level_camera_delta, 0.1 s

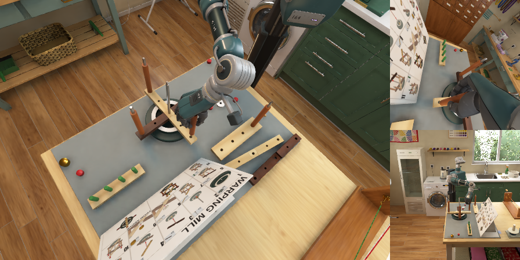R 42 535 268, 12 99 2, -98 12 -16, 11, tips 17 34 125, 20 59 125, 4 61 125, -13 73 122, -28 75 109. Base. Camera 726, 8 91 41, 100 -9 0

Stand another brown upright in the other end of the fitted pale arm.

R500503500499500501489t499512496i500495498m501490496r500501500l500501500 B500500500
